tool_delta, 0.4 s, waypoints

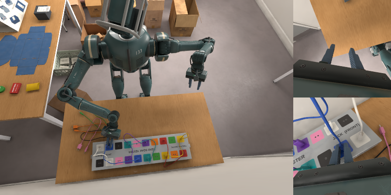R -201 978 92, -19 65 -74, -97 0 24, 11. L 336 788 433, 16 93 -33, -85 30 44, 42. Base. Camera 1045, 4 91 41, 100 -4 0

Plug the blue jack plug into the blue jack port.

R487500511500498500489 L501500500500500500500 B500500500
